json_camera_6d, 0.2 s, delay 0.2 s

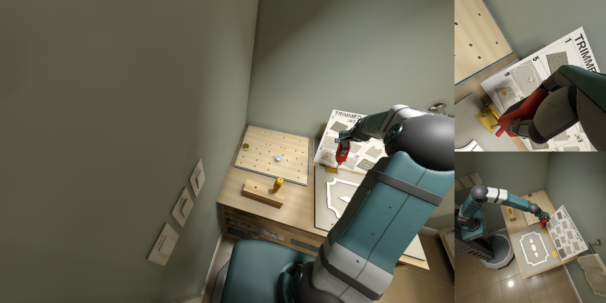R 542 -7 806, 22 74 63, 19 -67 72, 35, tips 21 20 124, 15 70 125, 3 69 124. Base. Camera 816, 0 -62 -78
{"arm": {"position": [0.542, -0.007, 0.806], "rotation": [-0.958, 0.034, 0.286, 0.191, -0.669, 0.718], "gripper": 0.035, "thumb": [0.021, 0.020, 0.124], "index": [0.015, 0.070, 0.125], "middle": [0.003, 0.069, 0.124]}, "base": [0.000, 0.000, 0.000]}

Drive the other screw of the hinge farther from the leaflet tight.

{"arm": {"position": [0.542, -0.011, 0.800], "rotation": [-0.957, 0.030, 0.287, 0.195, -0.668, 0.719], "gripper": 0.020, "thumb": [0.018, 0.060, 0.108], "index": [0.020, 0.039, 0.113], "middle": [0.005, 0.062, 0.122]}, "base": [0.000, 0.000, 0.000]}
